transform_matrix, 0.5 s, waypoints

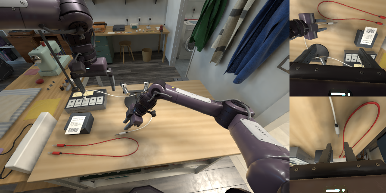R 465 53 93, -6 59 -81, -100 -10 0, 32. L 494 135 342, 0 0 -100, 0 100 0, 110. Base. Head -7 45. Camera 137 -10 634, 70 -9 -71, -12 -99 0
right matrix: 0.077 -0.995 -0.061 0.465 -0.804 -0.098 0.586 0.053 -0.589 0.004 -0.808 0.093; gripper: 0.032
left matrix: -1.000 0.000 -0.001 0.494 0.000 1.000 0.001 0.135 0.001 0.001 -1.000 0.342; gripper: 0.110
base: 0.000 0.000 0.000
head: -0.125 0.783

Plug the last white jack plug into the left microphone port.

right matrix: 0.111 -0.990 -0.088 0.461 -0.800 -0.142 0.582 0.081 -0.589 0.005 -0.808 0.018
left matrix: -1.000 0.000 0.000 0.494 0.000 1.000 0.001 0.136 0.000 0.001 -1.000 0.342
